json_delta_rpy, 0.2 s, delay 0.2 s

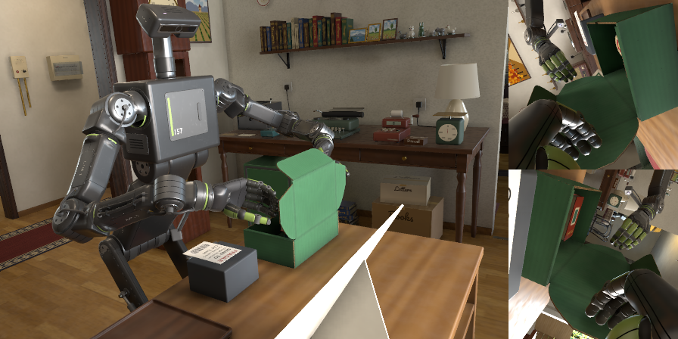R 532 -198 156, 89 30 -34, -31 95 1, 37, tips 15 21 125, 21 73 125, 4 72 126, -12 73 121, -27 76 109. L 526 161 155, 89 -29 -36, 31 95 -1, 36, tips 15 -21 125, 21 -72 125, 4 -72 125, -12 -73 122, -27 -75 109. Base. Camera 1059 -903 490, -60 76 -25, 79 60 -7

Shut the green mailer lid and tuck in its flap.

{}
